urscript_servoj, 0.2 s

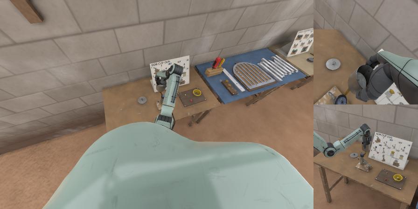R joints 36 29 88 27 -91 -42, 640 -275 245, 0 1 -100, 97 23 0, 76, tips 19 8 149, 31 104 150, 8 103 150, -14 50 71. Torso joints 819. Base. Camera 92 -24 942, 46 -18 -87, -36 -93 0
servoj([0.6277, 0.5013, 1.5364, 0.4762, -1.5836, -0.7358])
rq_move(86)
set_thumb([0.019, 0.008, 0.149])
set_index([0.031, 0.104, 0.150])
set_middle([0.008, 0.103, 0.150])
set_ring([-0.014, 0.050, 0.071])
set_torso([0.819])
set_base([0.000, 0.000, 0.0000])

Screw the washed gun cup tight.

servoj([0.5728, 0.4310, 1.6563, 0.2753, -1.5030, -0.4058])
rq_move(119)
set_thumb([0.020, 0.026, 0.148])
set_index([0.030, 0.096, 0.150])
set_middle([0.008, 0.094, 0.149])
set_ring([-0.014, 0.051, 0.069])
